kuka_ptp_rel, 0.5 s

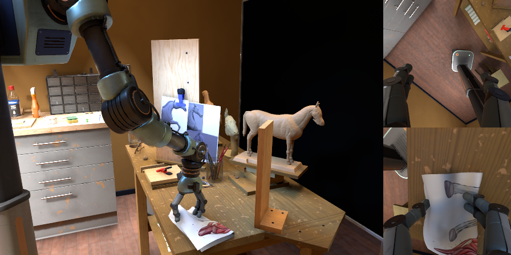R joints -16 29 74 35 -66 21, 259 -435 801, -8 5 -100, 85 -51 -10, 63, tips 0 -41 145, 12 38 146, -12 40 146. L joints 14 125 137 -55 76 -51, 313 327 1377, 0 0 -100, 0 -100 0, 126, tips 0 75 145, 12 -74 147, -12 -74 147. Torso joints 939. Camera -561 -846 1353, 87 42 -25, 43 -90 -1

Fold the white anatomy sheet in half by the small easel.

R: PTP_REL {A1 -0.18, A2 -0.06, A3 0.24, A4 -0.30, A5 0.18, A6 0.20}
R: GRIP(59.0)
R: SET_thumb({thumb_x 0.0, thumb_y -2.0, thumb_z 0.4})
R: SET_index({index_x 0.0, index_y 1.8, index_z -0.1})
L: PTP_REL {A1 0.05, A2 -0.11, A3 0.01, A4 -0.06, A5 0.09, A6 0.05}
